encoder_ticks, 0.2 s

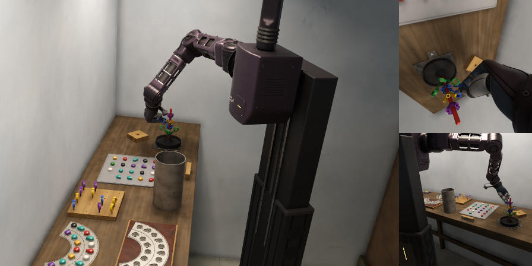R joints 80 86 -130 98 48 -67 29, 214 -551 981, -72 -48 -50, 67 -29 -69, 0, tips 12 32 105, 14 42 105, 6 36 57, -8 35 51, -18 33 46. Torso joints 861. Base. Camera 683 1199 1740, -32 -86 -41, -95 31 10
2957,3023,571,3160,2595,1289,2378,0,12,32,105,14,42,105,6,36,57,-8,35,51,-18,33,46,861,0,0,2048

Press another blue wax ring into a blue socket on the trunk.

2954,3025,570,3155,2608,1301,2370,0,13,39,103,15,39,104,6,36,57,-8,35,51,-18,33,47,861,0,0,2048
